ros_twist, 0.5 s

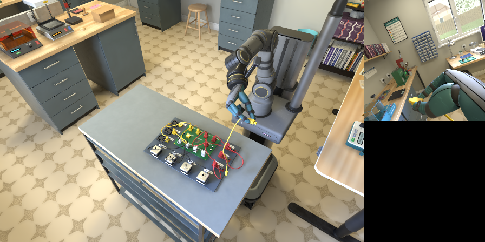R 565 119 1295, 31 88 -36, 94 -33 0, 1, tips 14 30 105, 13 49 106, 5 38 52. Base. Camera 1008 253 1758, -51 -45 -73, -62 78 -5

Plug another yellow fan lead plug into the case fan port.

twist: {linear: {x: -0.174, y: -0.012, z: 0.123}, angular: {x: -0.23, y: 0.02, z: 0.67}}
gripper: {position: 0.000}
thumb: {thumb_x: 0.001, thumb_y: 0.009, thumb_z: -0.003}
index: {index_x: 0.003, index_y: -0.010, index_z: -0.005}
middle: {middle_x: 0.000, middle_y: 0.000, middle_z: 0.000}
cmd_vel: {linear: {x: 0.000, y: 0.000}, angular: {z: 0.000}}
